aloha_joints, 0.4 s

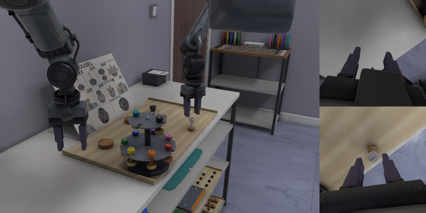R joints 62 68 -122 119 -38 -35 -12, 217 -329 912, 0 0 -100, -64 -76 0, 41. L joints 86 37 -119 102 -59 -10 87, 427 208 1001, 0 0 -100, -91 -41 0, 53. Torso joints 630. Base. Camera -47 820 1420, 31 -87 -38, -94 -34 0
[1.493, 0.649, -2.082, 1.787, -1.032, -0.177, 1.524, 0.56, 1.079, 1.184, -2.135, 2.083, -0.671, -0.605, -0.211, 0.44, 0.630, 0.000, 0.000, 0.000]

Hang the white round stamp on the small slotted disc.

[1.493, 0.649, -2.082, 1.787, -1.032, -0.177, 1.525, 0.56, 1.027, 1.137, -2.140, 2.006, -0.600, -0.594, -0.248, 0.44, 0.630, 0.000, 0.000, 0.000]
